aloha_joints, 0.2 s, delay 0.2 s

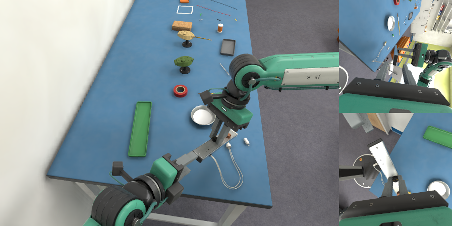R joints 94 32 -94 91 -70 74 -36, 608 -67 177, -12 35 -93, 99 5 -11, 16. L joints 77 53 -79 116 -75 33 -116, 564 64 226, 23 -86 -46, 11 -44 89, 40. Torso joints 599. Camera 378 207 727, 54 -29 -79, -51 -86 -3
[1.340, 0.926, -1.387, 2.020, -1.306, 0.579, -2.017, 0.37, 1.646, 0.560, -1.642, 1.589, -1.216, 1.299, -0.623, 0.15, 0.599]

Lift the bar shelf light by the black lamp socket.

[1.330, 0.791, -1.454, 1.959, -1.479, 0.502, -1.887, 0.37, 1.647, 0.561, -1.641, 1.590, -1.215, 1.299, -0.623, 0.00, 0.599]
